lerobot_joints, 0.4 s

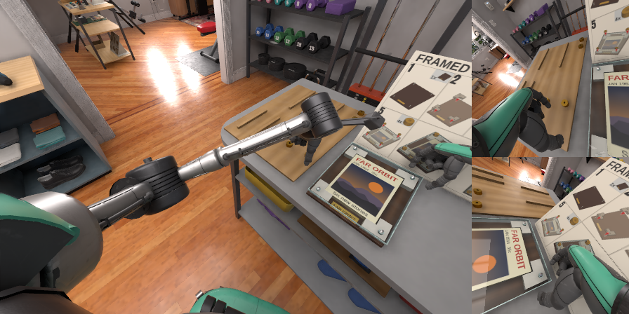R joints 41 46 -22 78 65 -67 -10, 591 -337 844, -9 15 -98, 95 30 -5, 39, tips 15 10 124, 15 84 125, 6 44 74, -10 40 66, -21 39 60. L joints 55 11 -56 94 14 -96 68, 542 -20 886, -1 -7 -100, -98 -22 3, 40, tips 15 -9 124, 15 -84 125, 7 -44 74, -10 -41 66, -21 -39 60. Torso joints 247. Base. Head 19 42. Camera 131 28 1296, 61 25 -75, 33 -94 -4
{"right_j1.pos": 40.7, "right_j2.pos": 45.5, "right_j3.pos": -21.9, "right_j4.pos": 77.6, "right_j5.pos": 65.4, "right_j6.pos": -67.1, "right_j7.pos": -9.7, "right_grip.pos": 41, "right_thumb_x.pos": 14.8, "right_thumb_y.pos": 9.6, "right_thumb_z.pos": 124.0, "right_index_x.pos": 15.0, "right_index_y.pos": 84.1, "right_index_z.pos": 125.2, "right_middle_x.pos": 6.4, "right_middle_y.pos": 43.7, "right_middle_z.pos": 74.4, "right_ring_x.pos": -10.0, "right_ring_y.pos": 40.0, "right_ring_z.pos": 65.9, "right_little_x.pos": -21.2, "right_little_y.pos": 38.9, "right_little_z.pos": 59.7, "left_j1.pos": 54.9, "left_j2.pos": 10.8, "left_j3.pos": -55.6, "left_j4.pos": 94.2, "left_j5.pos": 14.0, "left_j6.pos": -95.9, "left_j7.pos": 67.7, "left_grip.pos": 41, "left_thumb_x.pos": 15.0, "left_thumb_y.pos": -9.1, "left_thumb_z.pos": 124.4, "left_index_x.pos": 14.8, "left_index_y.pos": -83.8, "left_index_z.pos": 125.2, "left_middle_x.pos": 6.5, "left_middle_y.pos": -43.7, "left_middle_z.pos": 74.3, "left_ring_x.pos": -9.7, "left_ring_y.pos": -40.8, "left_ring_z.pos": 66.2, "left_little_x.pos": -20.9, "left_little_y.pos": -38.9, "left_little_z.pos": 60.0, "t1.pos": 246.9, "forward.pos": 0.0, "left.pos": 0.0, "turn_left.pos": 0.0, "pan.pos": 19.5, "tilt.pos": 42.3}

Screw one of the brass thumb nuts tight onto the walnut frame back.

{"right_j1.pos": 40.7, "right_j2.pos": 45.5, "right_j3.pos": -21.9, "right_j4.pos": 77.6, "right_j5.pos": 65.4, "right_j6.pos": -67.1, "right_j7.pos": -9.7, "right_grip.pos": 41, "right_thumb_x.pos": 14.9, "right_thumb_y.pos": 9.2, "right_thumb_z.pos": 124.0, "right_index_x.pos": 15.1, "right_index_y.pos": 84.3, "right_index_z.pos": 125.2, "right_middle_x.pos": 6.5, "right_middle_y.pos": 43.7, "right_middle_z.pos": 74.5, "right_ring_x.pos": -10.0, "right_ring_y.pos": 39.9, "right_ring_z.pos": 65.6, "right_little_x.pos": -20.9, "right_little_y.pos": 38.8, "right_little_z.pos": 59.6, "left_j1.pos": 55.9, "left_j2.pos": 11.4, "left_j3.pos": -54.9, "left_j4.pos": 91.6, "left_j5.pos": 14.6, "left_j6.pos": -92.9, "left_j7.pos": 65.2, "left_grip.pos": 41, "left_thumb_x.pos": 14.8, "left_thumb_y.pos": -9.4, "left_thumb_z.pos": 124.4, "left_index_x.pos": 14.8, "left_index_y.pos": -84.0, "left_index_z.pos": 125.2, "left_middle_x.pos": 6.5, "left_middle_y.pos": -43.7, "left_middle_z.pos": 74.3, "left_ring_x.pos": -9.7, "left_ring_y.pos": -40.8, "left_ring_z.pos": 66.3, "left_little_x.pos": -20.6, "left_little_y.pos": -38.9, "left_little_z.pos": 60.1, "t1.pos": 246.8, "forward.pos": -0.1, "left.pos": -0.2, "turn_left.pos": 0.0, "pan.pos": 19.5, "tilt.pos": 42.2}
